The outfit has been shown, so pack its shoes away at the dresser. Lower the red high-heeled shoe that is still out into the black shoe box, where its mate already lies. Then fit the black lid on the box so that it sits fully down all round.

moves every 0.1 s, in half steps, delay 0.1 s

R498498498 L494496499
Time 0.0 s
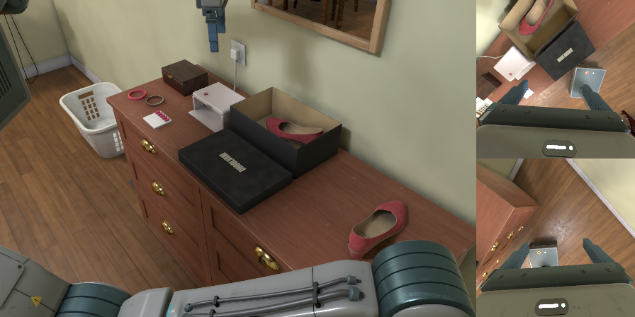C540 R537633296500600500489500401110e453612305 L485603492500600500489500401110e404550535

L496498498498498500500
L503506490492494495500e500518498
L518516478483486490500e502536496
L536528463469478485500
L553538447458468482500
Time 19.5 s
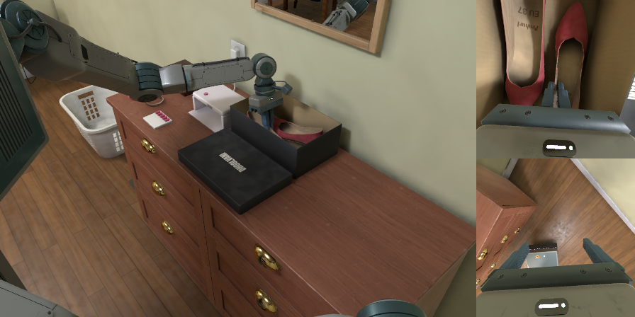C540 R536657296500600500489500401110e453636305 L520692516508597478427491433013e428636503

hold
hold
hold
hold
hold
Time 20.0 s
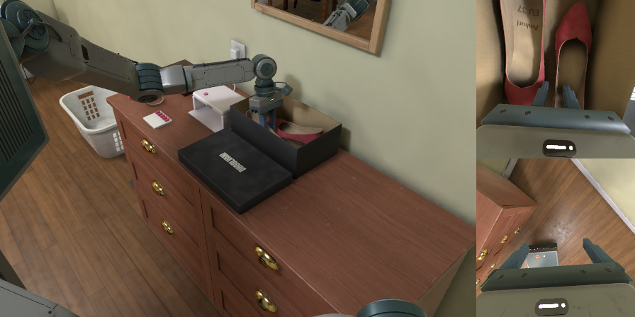C540 R537657296500600500489500401110e453636305 L520693516508597478427491433029e428636502

hold
L498496498
hold
L498494496
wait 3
L498470498500500498504
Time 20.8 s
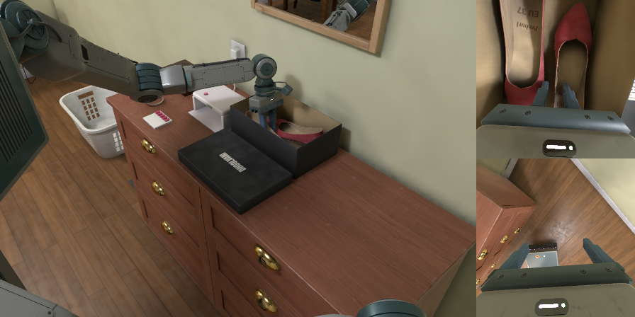C540 R537657296500600500489500401110e453636305 L520693516508597478427491433029e428636502

L498438500500500498512
L496400500
L494378499500500500520
L483372486502500496500
L468382473505498490509
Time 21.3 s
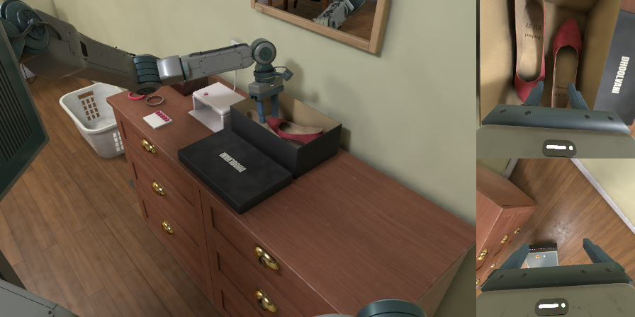C540 R537657296500600500489500401110e453636305 L520675515509597478427492432049e426630509

L445420449508496483500
L423458426508496475509
L408490409509496471500
L403504402511496469509
L403514398515496471500
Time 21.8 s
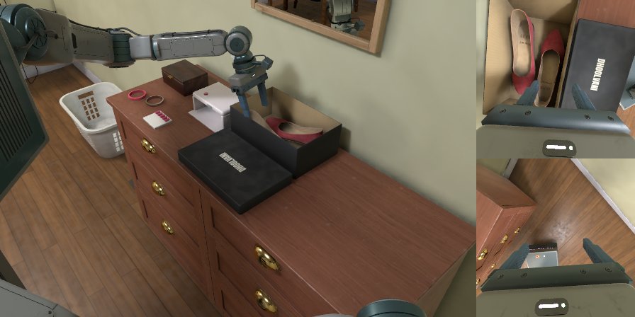C540 R536657296500600500489500401110e453636305 L506666503526596487429510430076e402613526

L406522395517496473508
L408532395522500478500
L411540397526500480506
L420544408532500485500
L427544419535500487500
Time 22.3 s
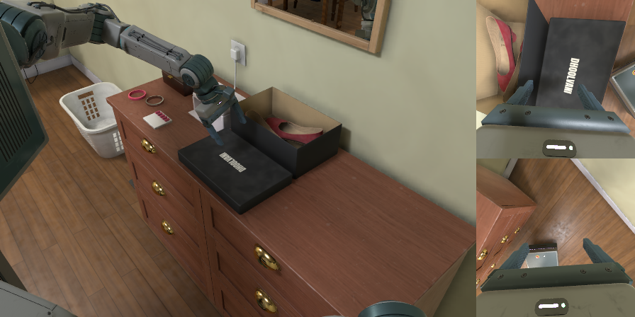C540 R537657296500600500489500401110e453636305 L489672484540592501433530432090e393602531

R496496500 L435546426537498491500
L441546428537498493500
L444550430536498497500
L448558435534498497500
L451568443532498499500
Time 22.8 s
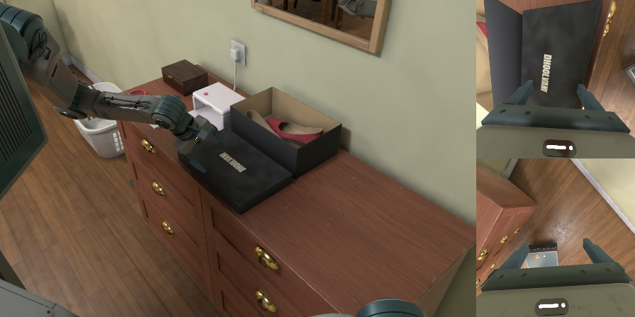C540 R537657296500600500489500401110e453636305 L477683469545586524435550442090e374647501

L464572460524498498500
L476566476
L491544489
L496524498502500500500
hold
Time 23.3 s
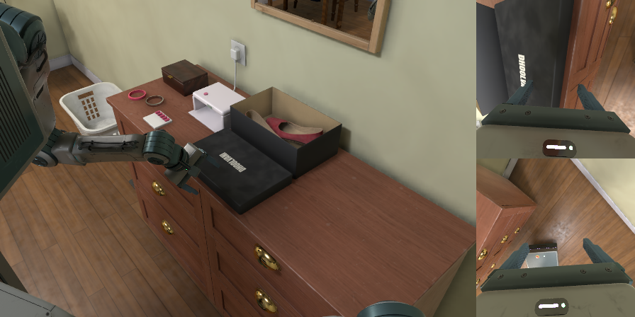C540 R536657296500600500489500401110e453636305 L471696463545582535436557449090e360664467

hold
hold
hold
L496506502
L496514504
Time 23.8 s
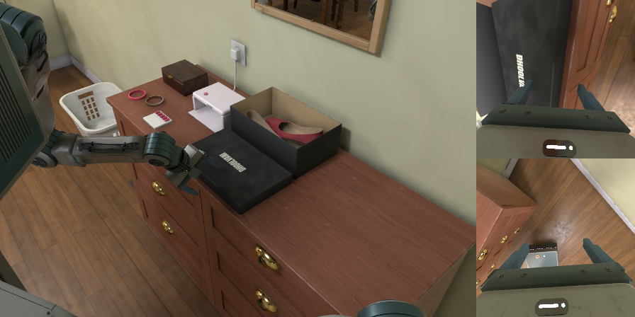C540 R537657296500600500489500401110e453636305 L471696463545582535436557449090e360664467

L496522504
L496520502
L494514497
L489508493
L479506484
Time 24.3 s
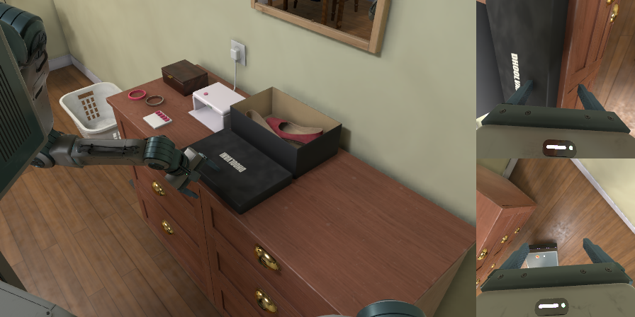C540 R536657296500600500489500401110e453636305 L471699463546581536436558449091e358664466

L468506477
L462506472
L462502472500500502477
L464490475504500496500
L468476477509498489472
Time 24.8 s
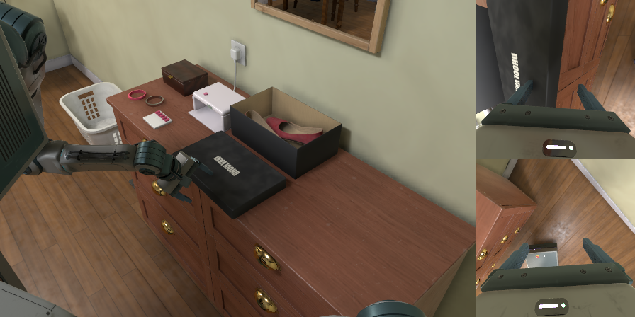C540 R537657296500600500489500401110e453636305 L465699458547580537437560450087e351664457

L475474484516498477500
L481484488523498472494
L487488491527500466500
L489492493529500465500
L489494493530500463500
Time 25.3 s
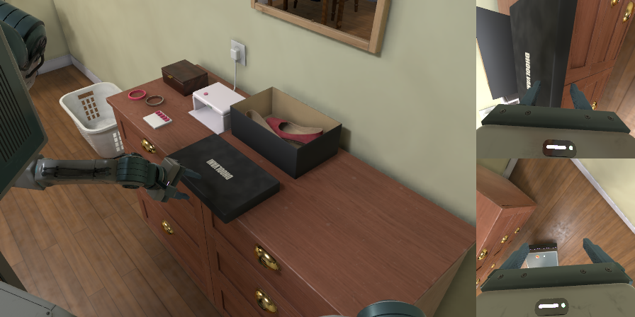C540 R537657296500600500489500401110e453636305 L461696456559566547449575459059e340662443

L490498495530500463497
L494498495530500463500
L496500498532502463500
L502500500532502463500
L504502502530502463500
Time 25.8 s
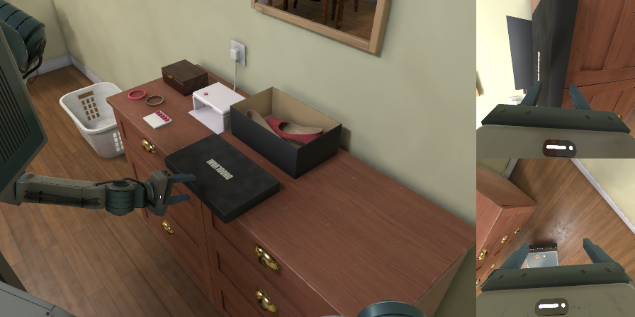C540 R537657296500600500489500401110e453636305 L460696455572537558471593477056e332657430

L506504505530500463500
L506502505528500462500
L506500503525500468500
L504498502520502476500
L502498500511502485500
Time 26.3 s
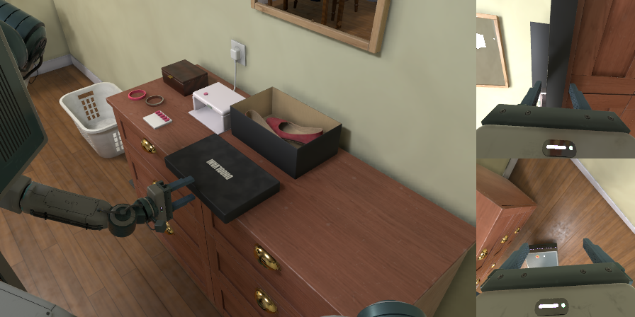C540 R537657296500600500489500401110e453636305 L461697456578506563495600496056e335659429

hold
L500498500502500496500
hold
hold
hold
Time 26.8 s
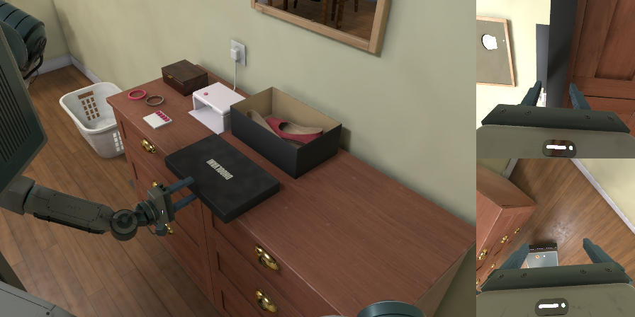C540 R537657296500600500489500401110e453636305 L462697456578500562500600500056e337660430

L494498499
L492498497500500500496
hold
hold
hold
L498498500500502500496
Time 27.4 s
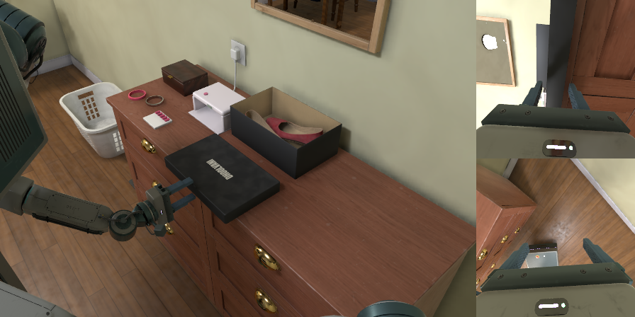C540 R536657296500600500489500401110e453636305 L461697456578500562500600500052e336660430

hold
L498498500500500500496
hold
L498498500500500500496
hold
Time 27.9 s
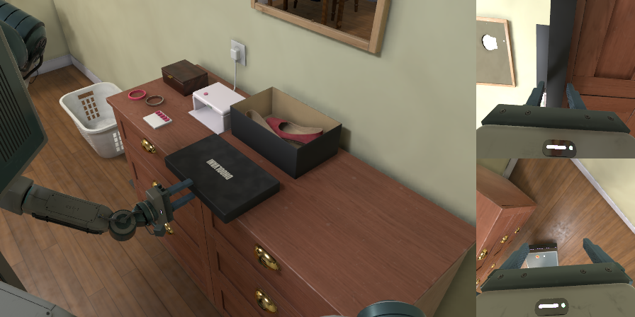C540 R537657296500600500489500401110e453636305 L461697456579500562500600500044e336660430

L498498500500500500496
hold
L498498500498500500496
hold
hold
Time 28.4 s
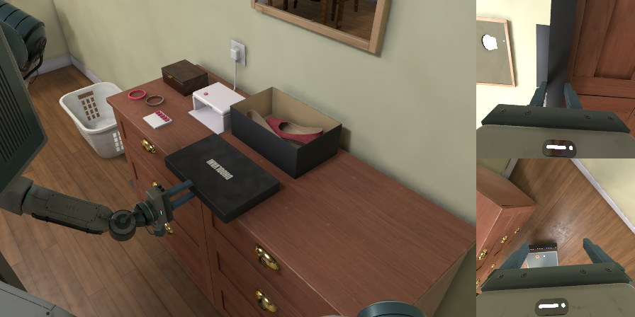C540 R537657296500600500489500401110e453636305 L461697455579500562500600500035e336660430

hold
L500498500500500500496
L500494502
L500472502
L502444504
L504410504
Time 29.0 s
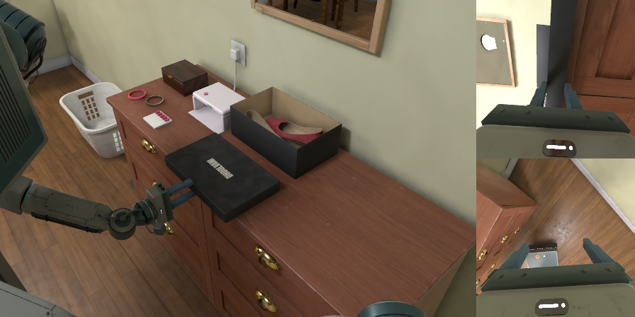C540 R537657296500600500489500401110e453636305 L461694456579501562499600500035e335659430

L504388504
L505376507
L509372509
L522378520
L539386532
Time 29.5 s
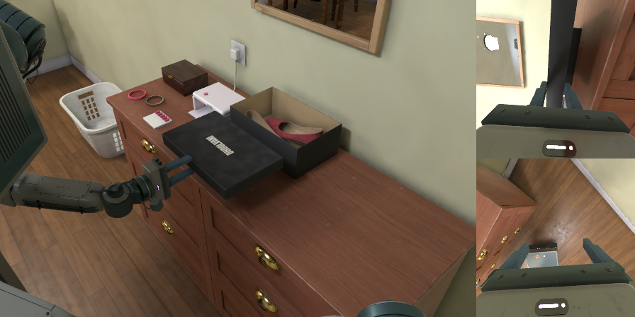C540 R536657295500600500489500401110e453636305 L463670457579501562499600499035e331656429

L562412550500500502500
L580438564500500504500
L593466575499500506500
L601482580499500506500
L603492580499500506500
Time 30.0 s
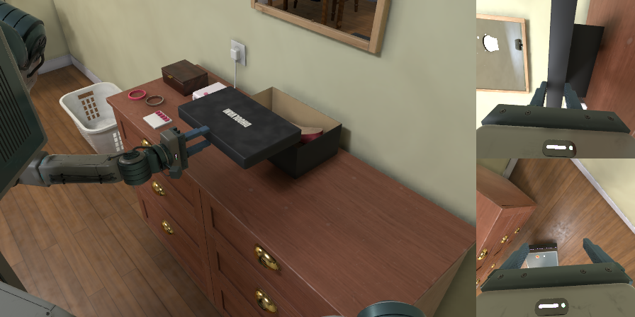C540 R537657296500600500489500401110e453636305 L480658470579503562496600499035e348664453

L603494580497500506500
L603494580497500506500
L601494580497500506500
L601494580499500506500
L597496578499500506500
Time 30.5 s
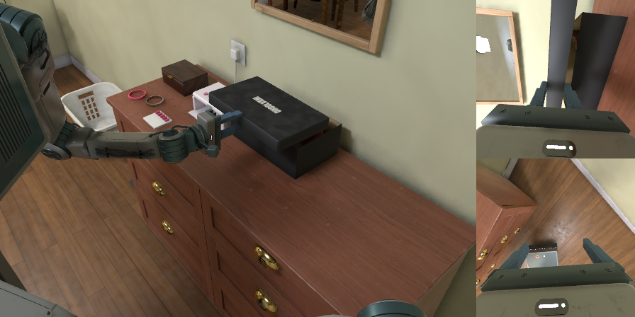C540 R537657296500600500489500401110e453636305 L499658485579507561492600498035e367663474

L580504564
L558514546500498504500
L532514525
L513508509500500500500
hold
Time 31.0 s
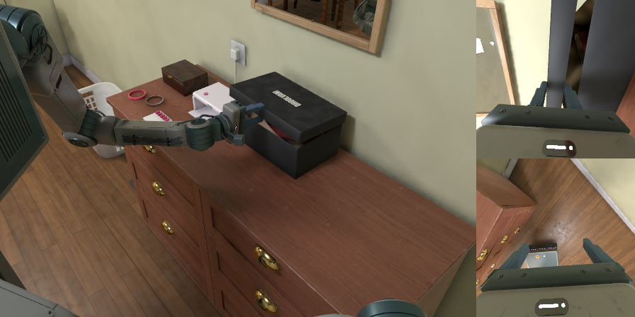C540 R537657296500600500489500401110e453636305 L514660496578510562489599497035e383661484

hold
L496496500
hold
L496498498
L494502495
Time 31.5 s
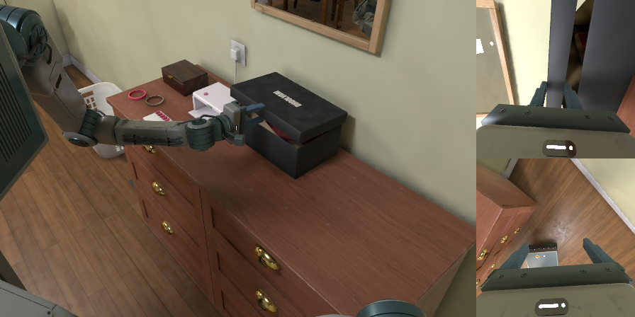C540 R537657296500600500489500401110e453636305 L514660496578510562489599497035e383660484

L495506493
L496512496
L496512498
L494510499502498500500
L490506499
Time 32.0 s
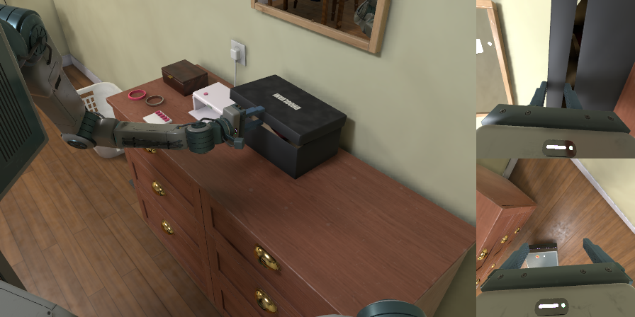C540 R537657296500600500489500401110e453636305 L513663496578510562490599497035e382661483

L488502499
L488502499
L492504499500500498500
L494508499500500498500
L494514497500500496500
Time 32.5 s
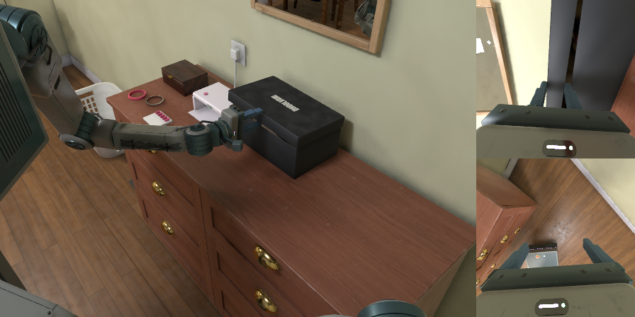C540 R537657296500600500489500401110e453636305 L512664496578509562490599498035e381661482

L494518497501500494500
L496520498503500492500
L496524500503500492500
L498526500501498490500
L498528498501500490500
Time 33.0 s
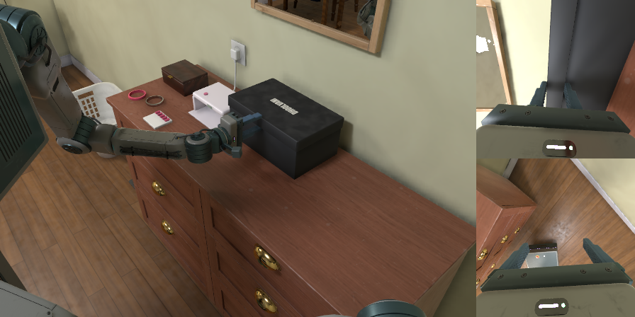C540 R537657296500600500489500401110e453636305 L511669496578505562495600499035e379663479

L498530498503500492500
L498528498503500494500
L498524498
L498518498
hold
